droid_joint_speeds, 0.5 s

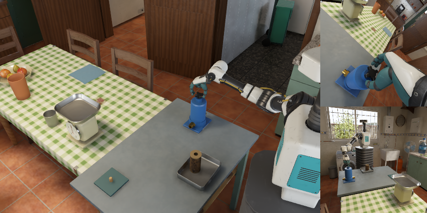R joints 24 50 74 48 -66 -4, 505 -583 228, 0 0 -100, 99 -15 0, 53, tips 17 12 124, 23 80 125, 7 81 126, -10 40 66, -21 40 59. Torso joints 452. Base. Camera 170 765 1258, 31 -71 -63, -93 -37 -3

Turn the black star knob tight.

[0.01, 0.02, -0.02, 0.06, 0.00, -0.07, 0.55, 0.000, 0.010, 0.000, 0.000, -0.010, 0.000, 0.000, -0.012, 0.000, 0.000, 0.000, 0.000, 0.000, 0.000, 0.000, 0.000, 0.000, 0.000, 0.000]
